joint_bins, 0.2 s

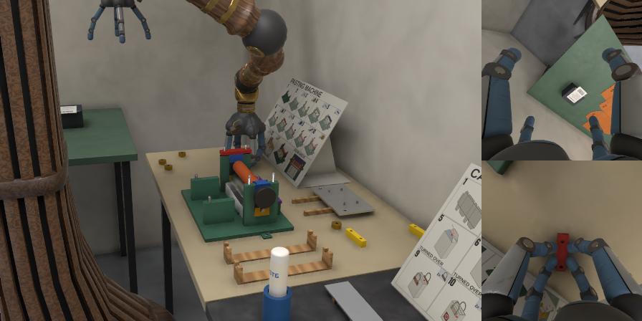R joints 6 60 -110 77 63 -66 -13, 551 124 17, 0 0 -100, -10 99 0, 29, tips 0 -24 178, 26 2 178, 2 24 178, -24 -2 177. L joints 14 93 100 130 -86 -80 -54, 204 661 382, 0 0 -100, 0 -100 0, 195, tips 0 110 179, 110 0 179, 0 -110 179, -110 0 179. Torso joints 544. Base. Camera 51 -1338 605, 30 89 -35, 95 -31 2

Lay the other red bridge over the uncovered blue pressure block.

128 128 128 128 128 128 128 18 128 128 128 128 128 128 128 129 129 128 128 128 128 128 128 128 128 128 128 255 128 128 128 128 128 128 128 128 128 128 128 128 128 128 128 128
